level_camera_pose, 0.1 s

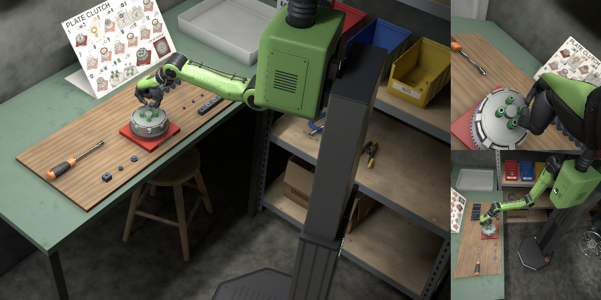R -209 1354 1637, 0 100 0, -87 0 50, 2, tips 19 34 106, 18 58 109, 6 44 70, -10 41 62. Base. Camera 2317, 3 69 73, 100 -4 0
R448838659500600500413500550002t500500500i500500500m500500500r500500500 B500500500

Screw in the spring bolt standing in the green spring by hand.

R448839659500600500413500550003t493500500i506500500m500500499r500500499
